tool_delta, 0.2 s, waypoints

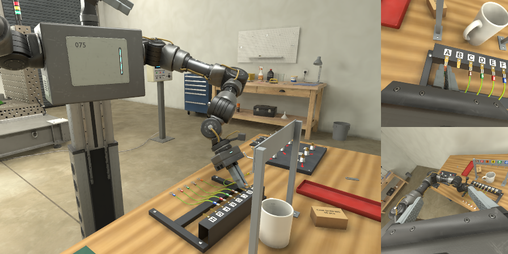R -186 -147 782, 83 50 26, 12 29 -95, 110. L 169 398 712, 46 77 -45, -70 0 -72, 5. Camera 457, 0 27 96, 100 0 0

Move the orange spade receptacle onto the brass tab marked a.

R499499499500500500500 L499500498500500500495
